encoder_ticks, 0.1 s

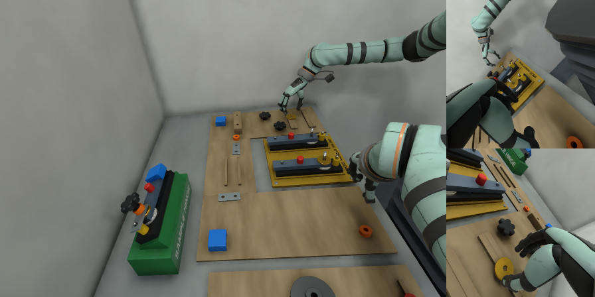R joints -20 54 20 103 91 -65 -9, 334 -509 45, 0 0 -100, 96 26 0, 41, tips 12 13 105, 20 66 105, 6 66 106. L joints 65 34 -77 120 76 -62 26, 291 -55 98, -1 0 -100, 1 100 0, 30, tips 13 -10 91, 13 -69 91, 5 -36 62. Torso joints 286. Base. Camera 528 300 501, 8 -79 -60, -99 -2 -11
1824,2662,2273,3214,3087,1305,1944,41,12,13,105,20,66,105,6,66,106,2787,2437,1174,3417,2913,1343,2342,30,13,-10,91,13,-69,91,5,-36,62,286,0,0,2048

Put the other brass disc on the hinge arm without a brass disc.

1830,2657,2266,3208,3080,1308,1939,47,12,8,105,20,70,105,5,70,106,2787,2437,1174,3416,2914,1343,2341,30,12,-10,91,13,-69,91,5,-36,62,286,0,0,2048
